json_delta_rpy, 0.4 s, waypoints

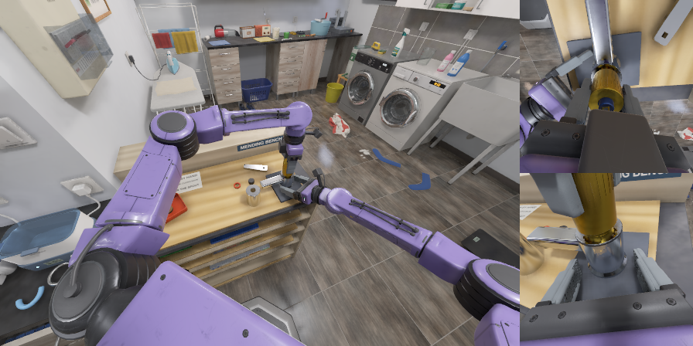R 581 117 41, 33 86 -39, 94 -35 0, 78. L 589 138 133, 0 0 -100, 85 52 0, 44. Base. Head 26 48. Camera 116 33 610, 60 29 -74, 44 -90 0

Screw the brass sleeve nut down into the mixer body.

{"right": {"position": {"x": 0.4, "y": -0.4, "z": -16.7}, "rotation": {"roll": -1.9, "pitch": 0.6, "yaw": 0.2}}, "left": {"position": {"x": 3.3, "y": 0.3, "z": -3.2}, "rotation": {"roll": 0.5, "pitch": 0.1, "yaw": 27.4}, "grip": 0.63}, "base": {"forward": 0.2, "left": 0.0, "turn_left": 0.0}}
